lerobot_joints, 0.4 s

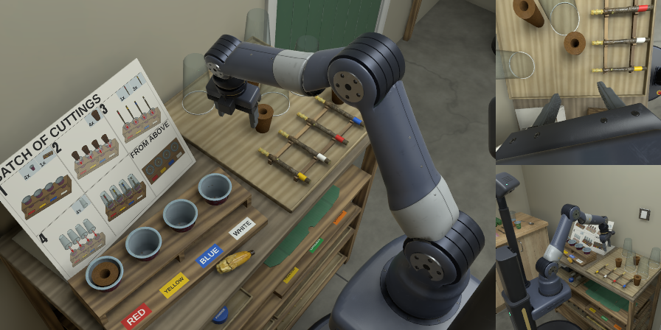R joints -4 43 68 -13 66 80, 602 -7 145, 6 -20 -98, -95 -32 0, 73. Torso joints 492. Base. Camera -55 625 1139, 43 -44 -79, -71 -71 1
{"j1.pos": -4.0, "j2.pos": 42.9, "j3.pos": 68.4, "j4.pos": -12.6, "j5.pos": 66.4, "j6.pos": 79.9, "grip.pos": 66, "t1.pos": 492.2, "forward.pos": 0.0, "left.pos": 0.0, "turn_left.pos": 0.0}

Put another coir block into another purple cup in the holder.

{"j1.pos": 5.6, "j2.pos": 46.8, "j3.pos": 62.6, "j4.pos": -12.5, "j5.pos": 67.8, "j6.pos": 78.0, "grip.pos": 66, "t1.pos": 492.2, "forward.pos": 0.2, "left.pos": -0.1, "turn_left.pos": 0.0}
